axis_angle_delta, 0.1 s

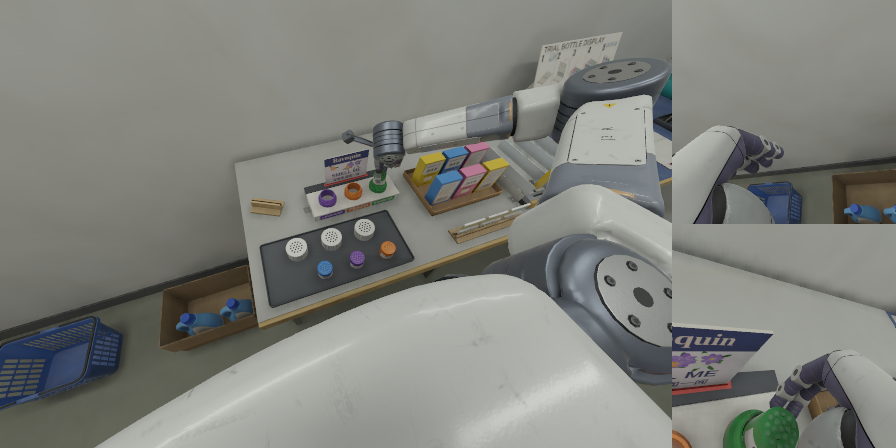R 522 -389 93, 0 0 -100, 67 -74 0, 32, tips 15 22 124, 24 69 126, 6 70 125, -10 43 56, -22 42 51. L 420 306 451, 0 0 -100, -93 -36 0, 96, tips 15 12 123, 21 -106 124, 4 -106 125, -13 -107 122, -28 -104 102. Base. Head -26 57. Camera 113 -31 605, 49 -24 -84, -44 -90 0

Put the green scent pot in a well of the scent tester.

right position: 0.0 0.0 -1.7; gripper: 1.8; thumb: 0.2 1.8 -0.4; index: -0.1 -1.0 -0.2; middle: 0.0 -0.7 -0.2; ring: 0.0 0.0 0.0; little: 0.0 0.0 0.0
base: 0.0 0.0 0.0
